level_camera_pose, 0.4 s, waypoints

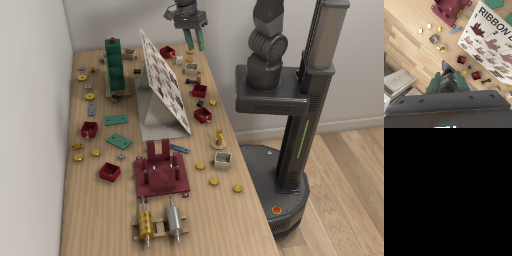R 28 734 1235, 24 96 -17, -77 29 57, 36. Base. Camera 1097, 1 67 74, 100 -2 0
R507683559524596483423529557036 B500500500

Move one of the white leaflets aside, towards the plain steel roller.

R474691574541591494410541516036
